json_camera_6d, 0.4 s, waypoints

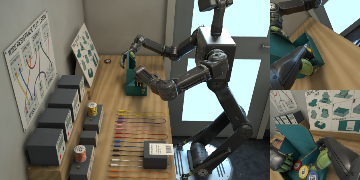R -43 -170 2016, 13 94 -33, -99 9 -13, 65, tips 13 4 125, 21 87 126, 4 83 125, -13 82 122, -27 84 111. L 53 7 1921, 0 85 53, -9 52 -85, 3, tips 15 -35 124, 18 -53 125, 5 -54 124, -12 -54 121, -28 -53 109. Base. Camera 1051, 0 -85 -53
{"right": {"position": [-0.043, -0.170, 2.016], "rotation": [0.094, -0.342, -0.935, -0.986, 0.095, -0.134], "gripper": 0.065, "thumb": [0.013, 0.004, 0.125], "index": [0.021, 0.087, 0.126], "middle": [0.004, 0.083, 0.125], "ring": [-0.013, 0.082, 0.122], "little": [-0.027, 0.084, 0.111]}, "left": {"position": [0.053, 0.007, 1.921], "rotation": [0.996, 0.048, -0.071, -0.085, 0.525, -0.847], "gripper": 0.003, "thumb": [0.015, -0.035, 0.124], "index": [0.018, -0.053, 0.125], "middle": [0.005, -0.054, 0.124], "ring": [-0.012, -0.054, 0.121], "little": [-0.028, -0.053, 0.109]}, "base": [0.000, 0.000, 0.000]}

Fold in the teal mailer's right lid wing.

{"right": {"position": [-0.055, -0.165, 2.008], "rotation": [0.092, -0.342, -0.935, -0.987, 0.093, -0.131], "gripper": 0.061, "thumb": [0.015, 0.002, 0.125], "index": [0.021, 0.081, 0.126], "middle": [0.004, 0.075, 0.125], "ring": [-0.013, 0.074, 0.122], "little": [-0.028, 0.090, 0.109]}, "left": {"position": [0.052, 0.016, 1.925], "rotation": [0.997, 0.039, -0.068, -0.078, 0.522, -0.849], "gripper": 0.000, "thumb": [0.019, -0.064, 0.111], "index": [0.020, -0.038, 0.118], "middle": [0.005, -0.047, 0.121], "ring": [-0.012, -0.051, 0.120], "little": [-0.026, -0.051, 0.109]}, "base": [0.000, 0.000, 0.000]}
